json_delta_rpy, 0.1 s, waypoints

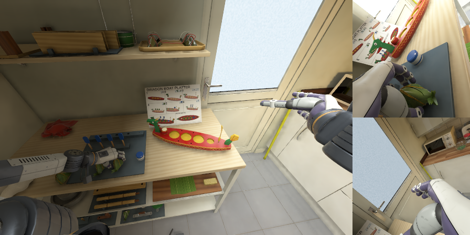R 540 -110 488, 71 62 -34, 67 -75 1, 96, tips 15 -12 123, 21 106 124, 4 106 125, -13 107 122, -28 104 102. L 369 497 40, 26 5 -96, -85 49 -21, 44, tips 15 -15 124, 24 -77 125, 6 -71 125, -10 -40 62, -21 -39 56. Base. Head 24 38. Camera 129 35 672, 72 32 -62, 40 -91 0

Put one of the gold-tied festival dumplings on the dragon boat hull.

{"right": {"position": {"x": -0.4, "y": -0.6, "z": 0.0}}, "left": {"position": {"x": 9.6, "y": -7.8, "z": 28.5}, "rotation": {"roll": -0.2, "pitch": 0.5, "yaw": 0.8}, "grip": 0.30, "thumb": {"thumb_x": 0.7, "thumb_y": -10.7, "thumb_z": -1.3}, "index": {"index_x": -0.8, "index_y": 7.7, "index_z": -1.0}, "middle": {"middle_x": 0.2, "middle_y": 3.9, "middle_z": -1.2}, "ring": {"ring_x": 0.0, "ring_y": 0.0, "ring_z": -2.9}, "little": {"little_x": 0.8, "little_y": -0.5, "little_z": -1.2}}, "base": {"forward": 0.2, "left": 0.1, "turn_left": 0.0}, "head": {"pan": -0.3, "tilt": 0.0}}
